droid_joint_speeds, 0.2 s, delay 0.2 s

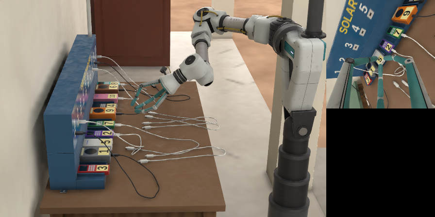R joints 92 52 -121 133 13 -76 -73, 616 -164 189, 80 -4 -60, -60 3 -80, 21, tips 0 -17 199, 15 8 200, -15 8 199. Torso joints 381. Base. Camera 662 1807 1052, -7 -91 -40, -100 8 0

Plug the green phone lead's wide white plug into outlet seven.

[0.00, -0.05, 0.01, 0.00, 0.02, -0.05, 0.01, 0.88, 0.000, 0.000, 0.000, 0.000, 0.000, 0.000, 0.000, 0.000, 0.000, 0.000, -0.003, -0.083, 0.00]
